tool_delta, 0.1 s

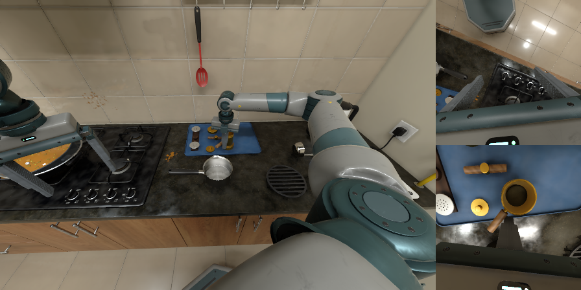R 36 542 569, -1 100 0, 98 1 -22, 0. L -358 325 221, 0 100 0, -84 0 -55, 128. Head -33 43. Camera 606, 0 69 73, 100 0 0

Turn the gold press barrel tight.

R533449500500500498501 L500500500
